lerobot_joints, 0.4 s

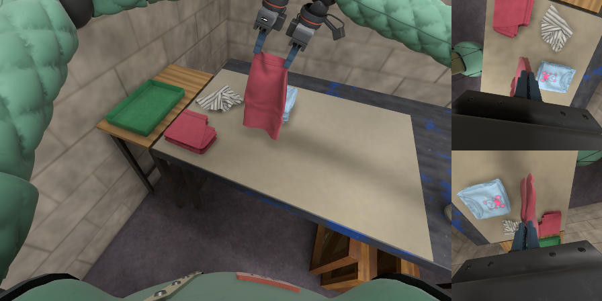R joints 84 51 -74 111 92 -90 -7, 753 -204 1192, 9 20 -97, -91 41 0, 5. L joints 100 13 -92 87 91 -101 -41, 797 -109 1217, 9 21 -97, 91 -42 -1, 3. Torso joints 769. Base. Head 0 52. Camera 142 -5 1521, 61 0 -79, 0 -100 0
{"right_j1.pos": 84.5, "right_j2.pos": 51.1, "right_j3.pos": -73.5, "right_j4.pos": 110.6, "right_j5.pos": 91.8, "right_j6.pos": -89.5, "right_j7.pos": -6.5, "right_grip.pos": 4, "left_j1.pos": 100.2, "left_j2.pos": 12.6, "left_j3.pos": -91.6, "left_j4.pos": 87.5, "left_j5.pos": 91.2, "left_j6.pos": -101.0, "left_j7.pos": -40.7, "left_grip.pos": 3, "t1.pos": 769.3, "forward.pos": 0.0, "left.pos": 0.0, "turn_left.pos": 0.0, "pan.pos": 0.0, "tilt.pos": 51.5}

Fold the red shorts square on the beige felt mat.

{"right_j1.pos": 83.6, "right_j2.pos": 53.6, "right_j3.pos": -73.0, "right_j4.pos": 110.5, "right_j5.pos": 91.9, "right_j6.pos": -89.4, "right_j7.pos": -9.2, "right_grip.pos": 0, "left_j1.pos": 99.5, "left_j2.pos": 9.8, "left_j3.pos": -91.4, "left_j4.pos": 85.2, "left_j5.pos": 90.7, "left_j6.pos": -100.8, "left_j7.pos": -40.1, "left_grip.pos": 5, "t1.pos": 769.3, "forward.pos": -0.2, "left.pos": 0.0, "turn_left.pos": 0.0, "pan.pos": -0.1, "tilt.pos": 51.5}
